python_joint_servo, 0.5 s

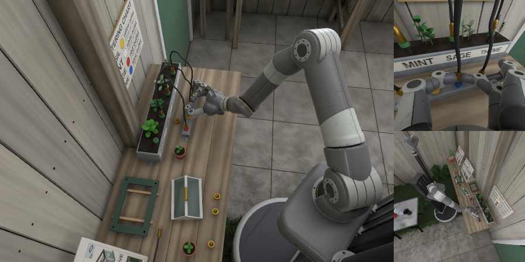R joints 35 57 20 113 -26 -53 100, 741 -54 67, 86 28 -42, 30 -95 -3, 6, tips 0 -17 157, 30 95 177, 0 12 160, -30 97 176. Torso joints 796. Base. Camera 164 471 1150, 36 -35 -87, -73 -68 -3
arm.servo_j([0.605, 0.986, 0.350, 1.979, -0.447, -0.927, 1.746])
arm.gripper.move(0.006)
arm.move_thumb(0.000, -0.017, 0.157)
arm.move_index(0.030, 0.095, 0.177)
arm.move_middle(0.000, 0.012, 0.160)
arm.move_ring(-0.030, 0.097, 0.176)
torso.move(0.796)
base.move(0.000, 0.000, 0.000)

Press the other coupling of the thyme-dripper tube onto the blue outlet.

arm.servo_j([0.596, 1.042, 0.340, 1.945, -0.443, -0.944, 1.735])
arm.gripper.move(0.000)
arm.move_thumb(0.000, 0.002, 0.145)
arm.move_index(0.030, 0.094, 0.177)
arm.move_middle(0.000, -0.017, 0.138)
arm.move_ring(-0.030, 0.096, 0.176)
